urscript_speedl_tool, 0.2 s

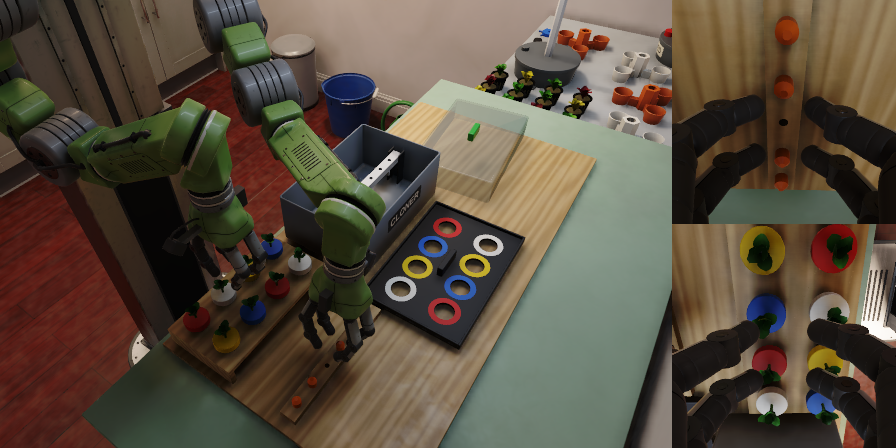R -184 607 511, 0 100 0, -82 0 58, 30, tips 18 -23 147, 18 23 147, -18 23 146, -18 -23 146. L -27 709 440, -12 98 -17, 82 0 -57, 25, tips 18 20 147, 18 -20 147, -18 -20 147, -18 20 146. Base. Camera 774, -2 71 71, 100 3 0

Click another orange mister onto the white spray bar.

speedl(in_tool([0.000, 0.000, 0.000, 0.00, 0.00, 0.00]), a=5) # right
rq_move(195) # right
set_thumb([0.000, 0.000, 0.000]) # right
set_index([0.000, 0.000, 0.000]) # right
set_middle([0.000, 0.000, 0.000]) # right
set_ring([0.000, 0.000, 0.000]) # right
speedl(in_tool([0.003, -0.002, 0.020, 0.00, 0.00, 0.00]), a=5) # left
rq_move(205) # left
set_thumb([0.000, 0.000, 0.000]) # left
set_index([0.000, 0.000, 0.000]) # left
set_middle([0.000, 0.000, 0.000]) # left
set_ring([0.000, 0.000, 0.000]) # left
set_base([0.000, 0.000, 0.00])
